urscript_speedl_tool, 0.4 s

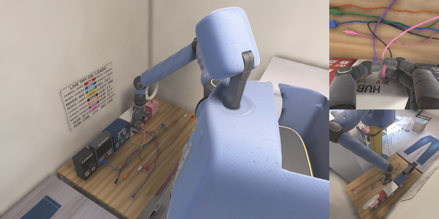R -136 1143 1269, -6 100 5, -51 1 -86, 3, tips 0 -14 158, 15 9 158, -15 13 159. Base. Camera 1234, 3 61 79, 100 -4 0

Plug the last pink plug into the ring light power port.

speedl(in_tool([0.039, -0.004, -0.061, 0.02, 0.01, 0.41]), a=5)
rq_move(214)
set_thumb([0.000, -0.009, 0.000])
set_index([0.000, 0.011, 0.003])
set_middle([0.000, 0.009, 0.002])
set_base([0.000, 0.000, 0.000])
